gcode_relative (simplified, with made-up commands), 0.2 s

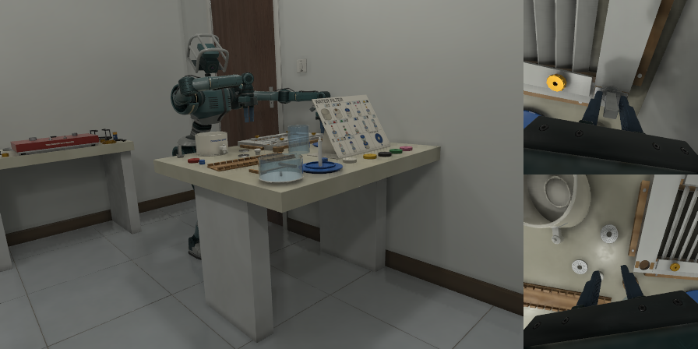R 472 -131 911, 0 0 -100, -15 99 0, 36. L 602 405 793, 0 0 -100, 18 98 0, 30. Base. Camera 1787 -1557 1055, -64 73 -22, 76 65 -6

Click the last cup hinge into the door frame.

T2 G91 G1 X-1.2 Y-0.9 Z25.6
